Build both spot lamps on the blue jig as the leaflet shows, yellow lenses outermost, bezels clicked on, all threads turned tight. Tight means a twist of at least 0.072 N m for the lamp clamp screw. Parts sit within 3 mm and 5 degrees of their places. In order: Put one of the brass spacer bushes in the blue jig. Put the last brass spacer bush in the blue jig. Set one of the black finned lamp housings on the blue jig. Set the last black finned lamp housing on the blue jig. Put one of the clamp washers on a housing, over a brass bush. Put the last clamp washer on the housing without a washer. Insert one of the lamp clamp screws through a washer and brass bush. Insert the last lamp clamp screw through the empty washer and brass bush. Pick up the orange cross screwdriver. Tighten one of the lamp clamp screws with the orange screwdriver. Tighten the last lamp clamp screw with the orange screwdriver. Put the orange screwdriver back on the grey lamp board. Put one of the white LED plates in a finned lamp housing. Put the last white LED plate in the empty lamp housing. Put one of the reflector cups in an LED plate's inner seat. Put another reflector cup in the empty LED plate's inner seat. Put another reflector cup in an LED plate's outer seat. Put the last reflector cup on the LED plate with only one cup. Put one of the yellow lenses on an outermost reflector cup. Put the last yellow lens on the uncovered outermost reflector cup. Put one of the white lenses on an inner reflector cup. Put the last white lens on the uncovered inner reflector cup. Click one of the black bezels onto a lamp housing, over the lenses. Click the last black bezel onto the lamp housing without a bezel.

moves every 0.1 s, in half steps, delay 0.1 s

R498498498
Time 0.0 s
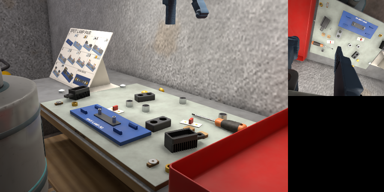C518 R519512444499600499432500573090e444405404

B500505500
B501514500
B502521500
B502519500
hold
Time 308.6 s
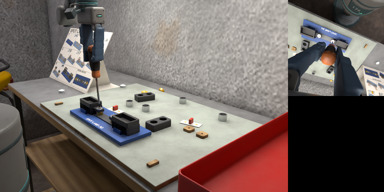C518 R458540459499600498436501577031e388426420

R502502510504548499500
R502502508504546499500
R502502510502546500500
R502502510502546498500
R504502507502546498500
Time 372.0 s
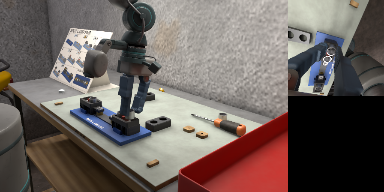C518 R487571424486598487425481437025e430439423

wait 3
R498498502
hold
hold
R498496500
hold
hold
R498500498
R498502498498500502500
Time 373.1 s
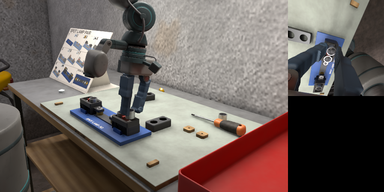C518 R487571424486598487425481437025e430439423

R496502499
R496502501
hold
R497500503
R497500503
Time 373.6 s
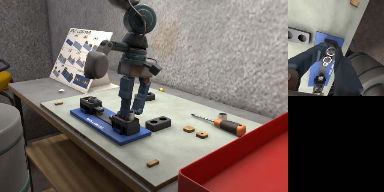C518 R487572424485598486425479437025e431440423

R496502501
R496502501
R498502500
R498504500
R498506500
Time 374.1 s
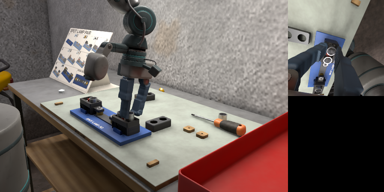C518 R487573424485598486425479437025e432440424

R498506500
R496504499
R496502499
R498500500
hold
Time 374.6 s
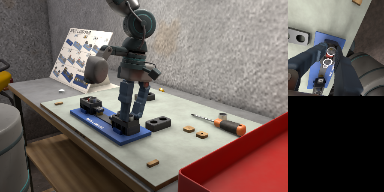C518 R487575424485598486425479437025e433441424

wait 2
R498498500500502500510
R498498500500502500506
hold
R498500500
R496500499
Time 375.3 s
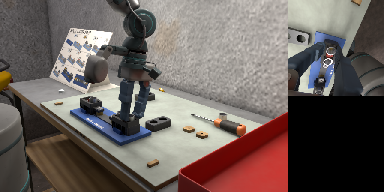C518 R487575424485598486425479437032e433441424

R495498497
hold
R496498499
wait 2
R496490501
R498478500
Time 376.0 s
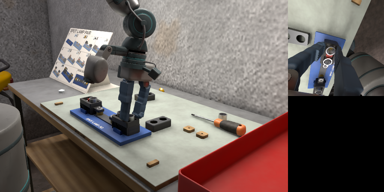C518 R487575424485598486425480437032e433441424

R513466505500498498500
R532460513500494498500
R556464522500486500500
R576474530502478500500
R588484536502474500500
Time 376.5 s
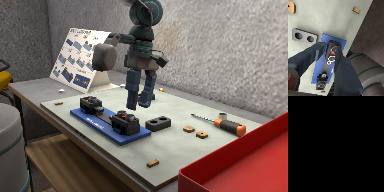C518 R494567427486598485428480433032e432440425

R592488537502472500500
R592492537502470498500
R592496535502468498500
R592500537502468498500
R592506537502470498500
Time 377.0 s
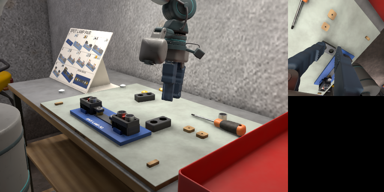C518 R520564436490598483449481416032e446452430

R592508537502470498500
R592512537502470498500
R592516535502470498500
R590522535502472498500
R586528534502476498500
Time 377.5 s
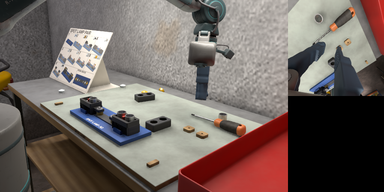C518 R546568446494598482475482405032e462471436

R576534530502480498500
R554536521502486498500
R532534513
R515522505
R504514501500500498500
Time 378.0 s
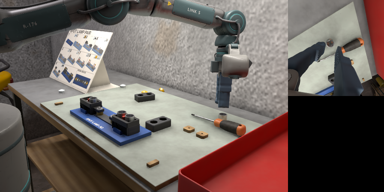C518 R564577453497598483491482402032e474499441

hold
R496500501
hold
hold
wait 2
R493496497
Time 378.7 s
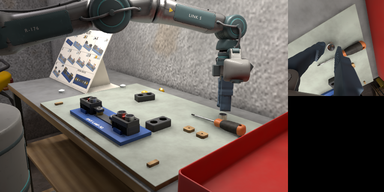C518 R565580454498598482490482402032e475503441

hold
R493496497
R494496499
hold
hold
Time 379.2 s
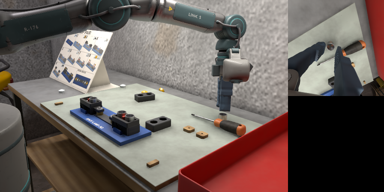C518 R565579453498598482490482402032e475501441

R496508499
R498518498
R498524498500498500500
R496522499
R496516499
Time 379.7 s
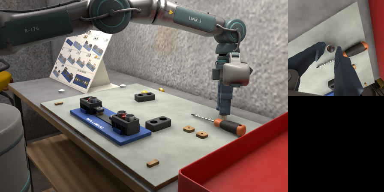C518 R565583453498598482491482402032e475503441

R496508501
R496502501
hold
R496498499500500500490
hold
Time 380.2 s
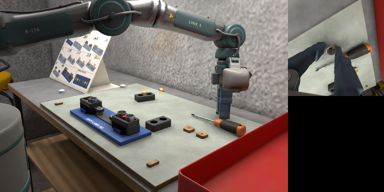C518 R565586453498598482491482402032e475504441

hold
hold
hold
R496496499500500500495
hold
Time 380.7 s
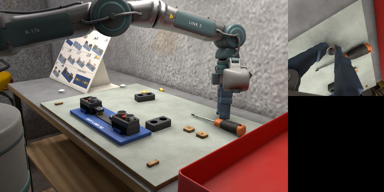C518 R565586453497598482491482402025e476505441

hold
R494486499
R492474500
R482458502
R466450506500502500500
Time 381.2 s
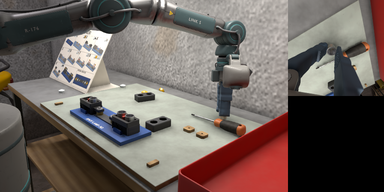C518 R564583453497598482491482402025e475503441

R443440509502506500500
R421442512502510500500
R407450515502514500500
R399460517502518502500
R397468515502520502500
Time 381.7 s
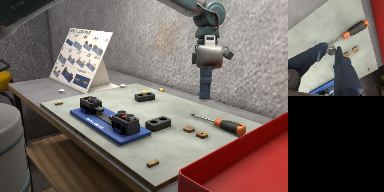C518 R543569457497599485481484403025e460469441

R397472515502520502500
R395476515503520503500
R395478515501520504500
R395482517501522504500
R395484517501524504500
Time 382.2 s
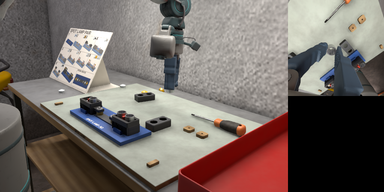C518 R515563461494599487462486409025e442450440

R395488517500524502500
R393490516498522502500
R393492518499522504500
R395494517499524504500
R395498515498524502500
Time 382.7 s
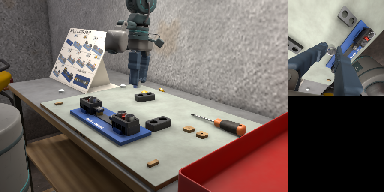C518 R490561465491599488445485418025e428441439

R393502516498524502500
R393506518498524502500
R397510517497522503500
R401516514497520503500
R409524514498518502500
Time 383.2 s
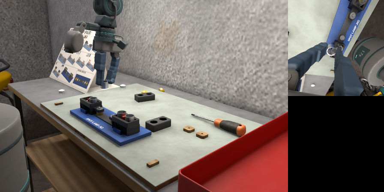C518 R461563470488598488428483432025e413434438

R431530511
R457532508500504502500
R480524502
R492516500
hold
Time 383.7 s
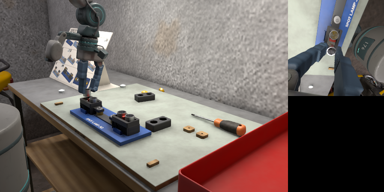C518 R448570472486598488424482438025e410433441

hold
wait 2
R500498500
R502500500
R502500500
hold
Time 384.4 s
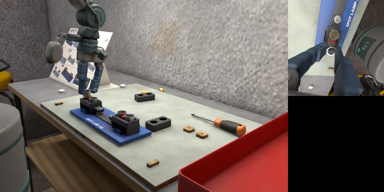C518 R448571472486598488424482437025e411434441

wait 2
R500500498
R500502498498500500500
R500502498
R500502498
R501502496
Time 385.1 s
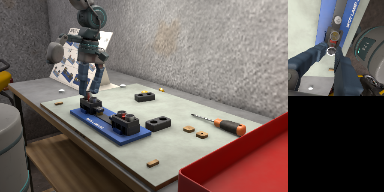C518 R449572472486598487424481438025e411434442

hold
R499500496
R500502498
R500502498
R498502498
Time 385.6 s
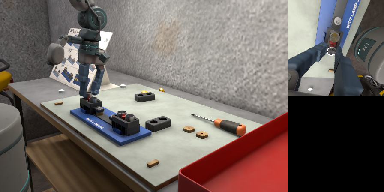C518 R449573471486598487424481438025e412434442

R498504498
R498508500
R500508500
R500504498
R498502498
